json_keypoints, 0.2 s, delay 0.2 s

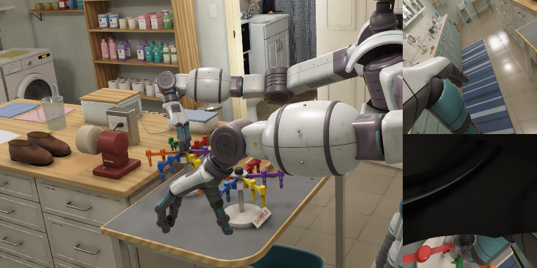R 790 -197 196, 1 2 -100, -54 84 1, 35, tips 21 30 153, 34 85 154, 9 86 155. L 424 602 335, 0 0 -100, -100 0 0, 119, tips 21 14 152, 30 -130 154, 6 -130 154. Base. Camera 3 1582 952, 35 -87 -35, -94 -33 -9
{"right": {"points": [788.1, -199.6, 315.5, 804.3, -219.8, 195.2, 774.9, -173.7, 195.9], "thumb": [21.1, 30.3, 153.4], "index": [33.6, 85.3, 154.4], "middle": [9.0, 85.5, 154.5]}, "left": {"points": [424.4, 601.8, 454.7, 354.6, 601.9, 334.9, 493.6, 602.0, 334.6], "thumb": [21.5, 13.6, 151.9], "index": [29.9, -129.7, 153.6], "middle": [5.8, -130.2, 154.5]}, "base": [0.0, 0.0, 0.000]}

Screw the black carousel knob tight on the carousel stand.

{"right": {"points": [788.6, -198.7, 317.3, 804.1, -220.2, 197.1, 773.7, -175.2, 197.4], "thumb": [21.3, 30.4, 153.4], "index": [33.6, 85.1, 154.3], "middle": [9.1, 85.8, 154.1]}, "left": {"points": [423.1, 600.7, 455.5, 353.6, 600.7, 335.6, 492.6, 600.8, 335.5]}}
